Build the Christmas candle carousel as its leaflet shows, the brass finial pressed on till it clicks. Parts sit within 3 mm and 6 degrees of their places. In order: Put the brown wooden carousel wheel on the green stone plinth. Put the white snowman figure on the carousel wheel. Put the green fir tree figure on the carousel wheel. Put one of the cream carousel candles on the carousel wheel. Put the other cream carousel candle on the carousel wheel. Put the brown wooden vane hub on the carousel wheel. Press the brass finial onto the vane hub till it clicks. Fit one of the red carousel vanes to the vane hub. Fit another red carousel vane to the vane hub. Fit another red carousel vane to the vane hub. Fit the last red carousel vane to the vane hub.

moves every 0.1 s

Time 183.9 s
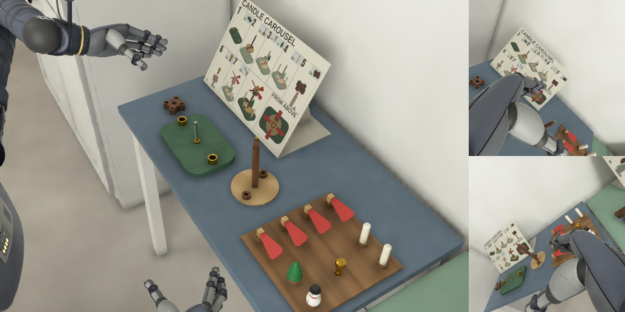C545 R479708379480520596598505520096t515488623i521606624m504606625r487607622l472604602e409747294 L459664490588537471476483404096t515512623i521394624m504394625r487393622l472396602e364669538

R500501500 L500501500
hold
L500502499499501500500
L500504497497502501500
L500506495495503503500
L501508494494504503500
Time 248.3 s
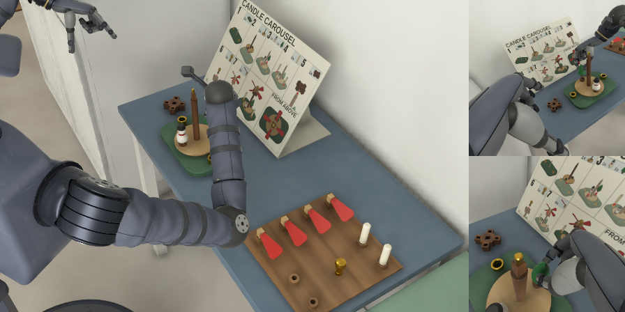C545 R486742533464590522552500585007t515532624i516563625m507545563r490542556l478542551e498738430 L407703560527590467406517470072t515512623i515395624m506456574r490460566l479461560e316706532

hold
hold
hold
hold
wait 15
R499504499501500499500
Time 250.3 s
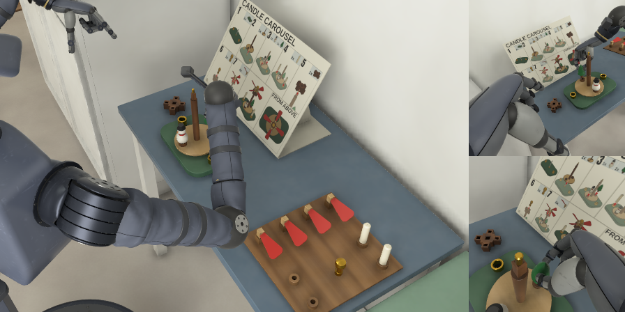C545 R486743533464590523552500585007t516532624i516563625m507545563r490543555l478542551e498738430 L407703560527590467406517470072t515512623i515395624m506456574r490460566l479461560e316706532

R499506498
R499508498501500499500
R500507499
R500507499
R500508500
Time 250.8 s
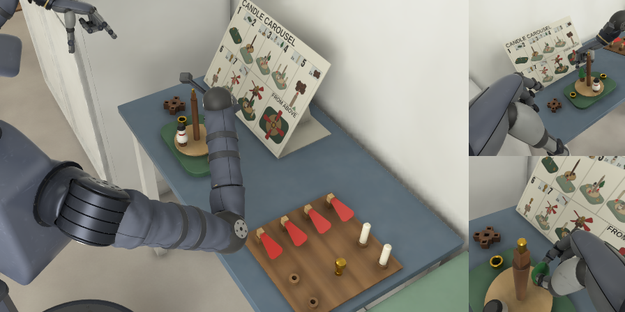C545 R486746533465591524552498585007t516532624i516563625m507545563r490543555l478542551e497740428 L407703560527590467406517470072t515512623i515395624m506456574r490460566l479461560e316706532

R500508500
R500508500
hold
hold
hold
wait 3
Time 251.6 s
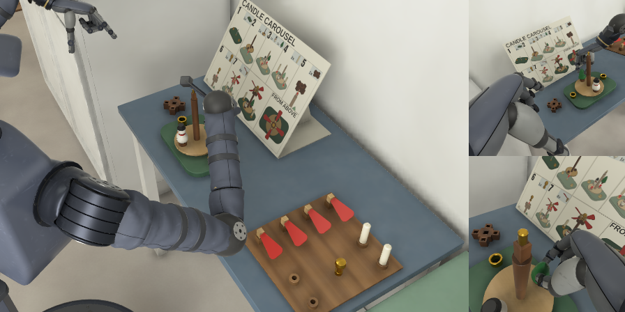C545 R486748533465591524552498585007t516532624i516563625m507545563r490543555l478542551e496741427 L407703560527590467406517470072t515512623i515395624m506456574r490460566l479461560e316706532

hold
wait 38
Rt501509498i501490497
R500502500501500501500t500503499i500496499
Rt500499500i500501500
R500500500500500500500t500498500i500502500
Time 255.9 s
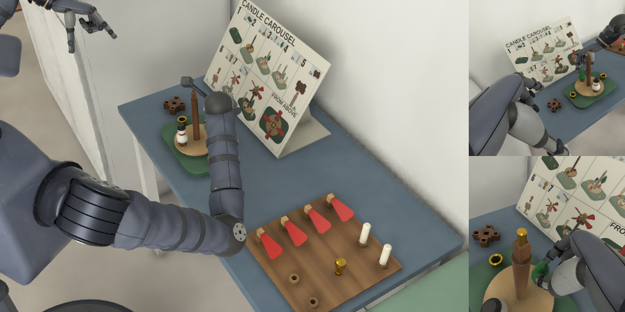C545 R486748533464590525552497585009t516531625i516564626m507545563r490543555l478542551e496741426 L407703560527590467406517470072t515512623i515395624m506456574r490460566l479461560e316706532

R500495500t500497500i500503500
R500489500t500496500i500504500
R500482500t500489500i500511500m500499505r500499502l500500502
R501477499500500499500t500489500m500500506r500498506l501498505
R506477493499498498500m500500506r500498504l501496505
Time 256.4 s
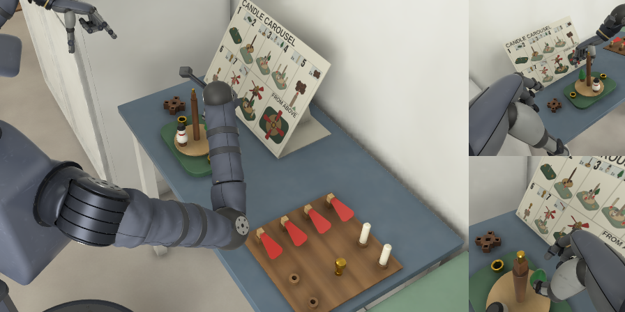C545 R486741533465590524552497585023t515521625i516574626m507544567r490542558l478542553e498738429 L407703560527590467406517470072t515512623i515395624m506456574r490460566l479461560e316706532

R514479486498497497500m500500506r500498506l501498505
R525484476497495494500m500499505r500499505l500500503
R533489469496493491500l500501503
R536494465496492490500m500500502l500500502
R536497464497492490500r500500502
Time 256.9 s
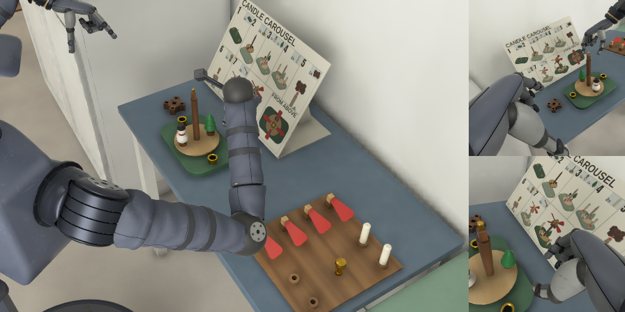C545 R500733519475595516543496590028t515517625i516576626m507544573r490540565l478540559e507731420 L407703560527590466406517470072t515512623i515395624m506456574r490460566l479461560e316706532

R536500464497492490500i499500500r500500501
R537501464497492489500
R537502464497492489500
R536502464497492489500
R536503463498492489500
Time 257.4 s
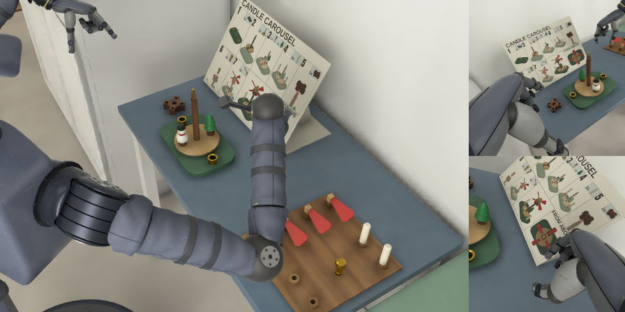C545 R520733499493599508528494596028t515517625i515576626m507544574r490540566l478539559e514724401 L407703560527590466406517470072t515512623i515395624m506456574r490460566l479461560e316706532

R536504463499492489500
R536504463499492490500
R536504464499492490500
R536504464499492489500
R536505463499492489500
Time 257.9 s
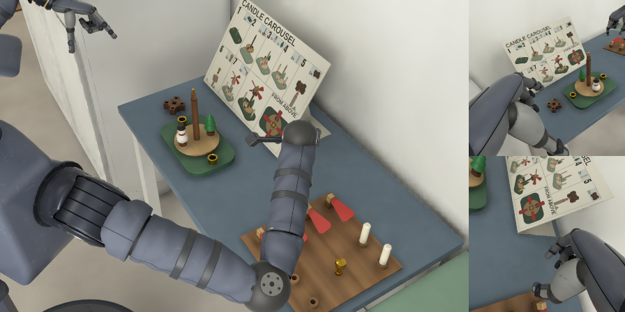C545 R540735479512599507511492599028t515517625i515576626m507544574r490540566l478539559e515715379 L407703560527590466406517470072t515512623i515395624m506456574r490460566l479461560e316706532

R537506463500492489500
R537506463501492489500
R536506463501492489500e492488473
R535506464501492489500
R536509463501492489500
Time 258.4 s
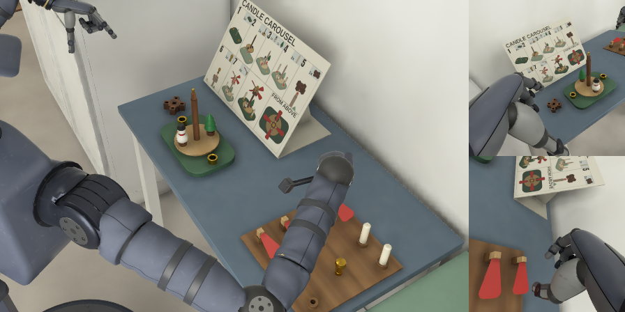C545 R562737457532594512493490599028t515517625i515576626m507544574r490540566l478539559e510709363 L407703560527590466406517470072t515512623i515395624m506456574r490460566l479461560e316706532

R536510462501492489500
R534512465501493490500
R529513470501494492500
R520513480501497495500
R511512490500499498500
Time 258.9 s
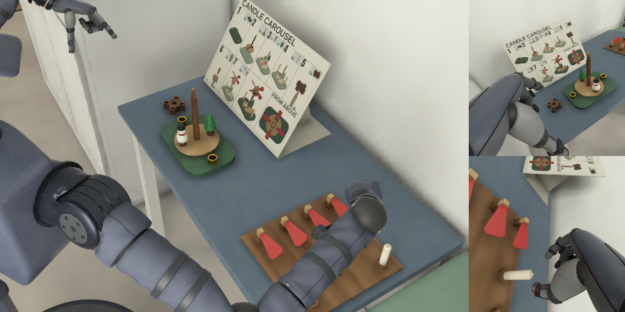C545 R576742442543589518481489598028t515517625i515576626m507544574r490540566l478539559e505719360 L408703560527590466406517470072t515512623i515395624m506456574r490460566l479461560e316706532

R504508496
hold
R500501500
hold
hold
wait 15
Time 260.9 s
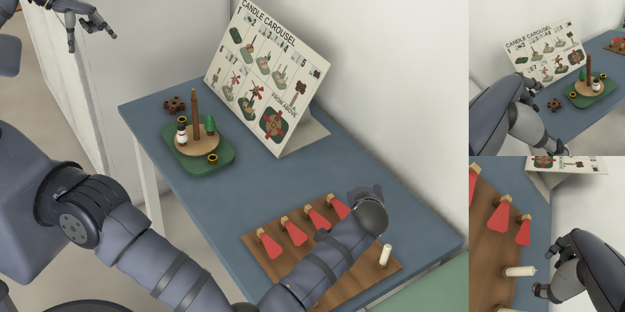C545 R578744441543588518481490598028t515517625i515576626m507544574r490540566l478539559e505719360 L407703560527590467406517470072t515512623i515395624m506456574r490460566l479461560e316706532

R500505501t499506500i500494500
R501511501
R501516500t500505500i501494500
R501519500t500505500i500494500
R500517500t500505500i500494500
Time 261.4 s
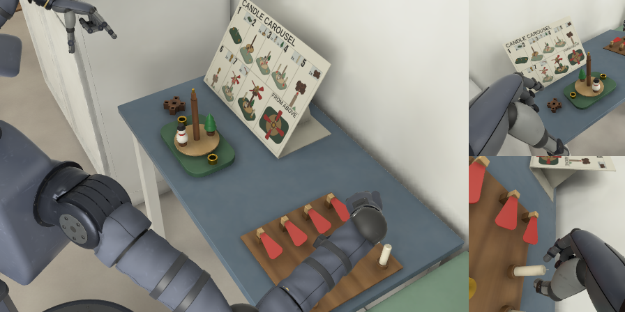C545 R578751441543588518481489598017t515524625i515569626m507544574r490540566l478539559e504722361 L407703560527590467406517470072t515512623i515395624m506456574r490460566l479461560e316706532

R500513500i500494500
R500508500t500505500i500494500
Rt500505500i500494500
Rt500505500i501494500
Rt500505500i501494500
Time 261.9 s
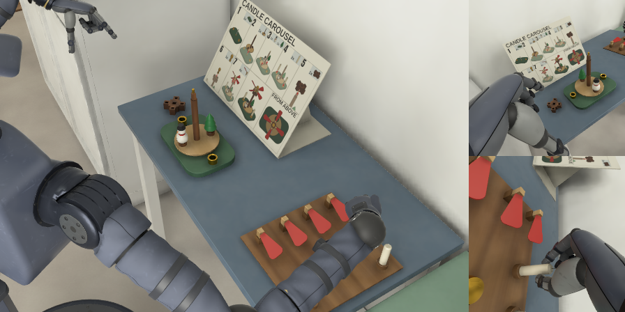C545 R578753441543588518481490598006t515531625i516560626m507544574r490540566l478539559e503723362 L407703560527590467406517470072t515512623i515395624m506456574r490460566l479461560e316706532

Rt500503500
Rt501505498i501495498
Rt501509497i501491497m500500497r500500497l501500498
Rt501511496i501490496
Rt501512497i502489497m500500497r500500497l501500497
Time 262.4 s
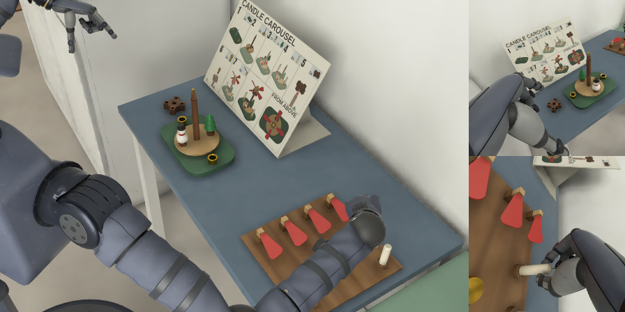C545 R578753441543588518481490598004t515532624i516558626m507544571r490540563l479539558e503723361 L407703560527590467406517470072t515512623i515395624m506456574r490460566l479461560e316706532

Ri502489496m500500497r500500497
Rm500500497r500500497l501500498
Rm500500497r500500497l500500498
Rt501512496m500500497r500500497l500500498
Rt501513496i502489496m500500497l500500498
Rm500500497r500501497l500501498
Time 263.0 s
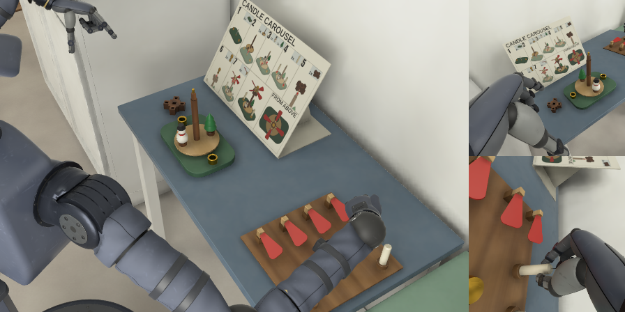C545 R578753441543588518481490598004t515532624i516558625m507544567r491540559l479539554e503723361 L407703560527590467406517470072t515512623i515395624m506456574r490460566l479461560e316706532

hold
R500500500m500500497l500501498
R500495500
R500487500m500501498r499501499l500501499
R498479502e506486497
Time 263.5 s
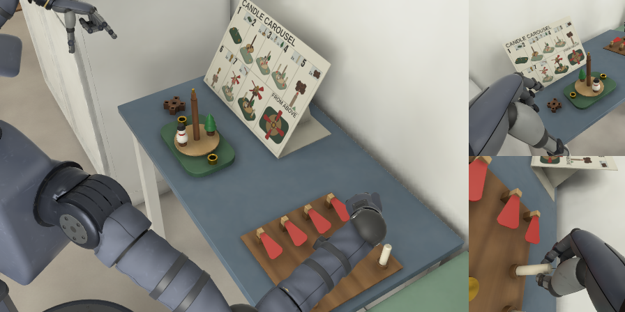C545 R578750441543588518481489598004t515532624i517558625m507545563r490541557l478541551e504722361 L408703560527590467406517470072t515512623i515395624m506456574r490460566l479461560e316706532

R496473507e508482498
R491470519500499500500r500502499
R485471532
R479477542
R475484547
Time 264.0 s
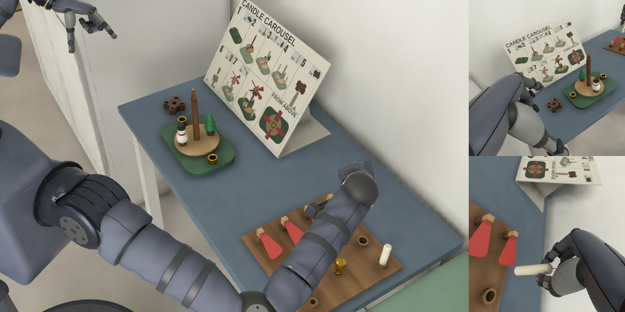C545 R573736452543588518481490598004t515532624i517558625m507545563r490543556l478542551e510712363 L407703560527590467406517470072t515512623i515395624m506456574r490460566l479461560e316706532

R472490548501499500500
R470493547
R469495547501499500500
R468497547t502512496
R467497547501499500500
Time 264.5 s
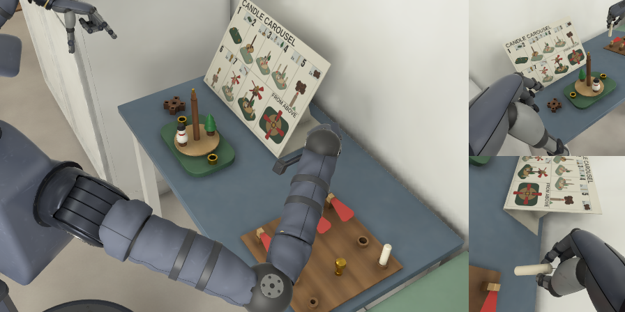C545 R557731480543588518480490597004t515532624i517558625m507545563r490543556l478542551e515712377 L408703560527590467406517470072t515512623i515395624m506456574r490460566l479461560e316706532

R466498546
R465499545500499500500
R465500544500499500500
R465500544
R464500543501499500500
